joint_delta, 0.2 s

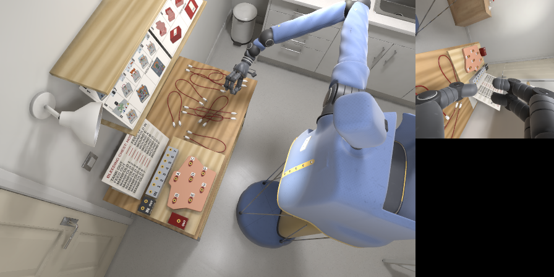R joints -3 90 -22 120 -22 39 63, 556 -340 1164, 17 91 -38, 29 32 90, 26, tips 0 -25 158, 15 23 160, -15 23 160. Torso joints 908. Base. Camera 375 443 2438, 14 -35 -93, -93 -36 0

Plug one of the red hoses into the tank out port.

R586426462458373533444500t500500500i500500500m500500500 B500500500
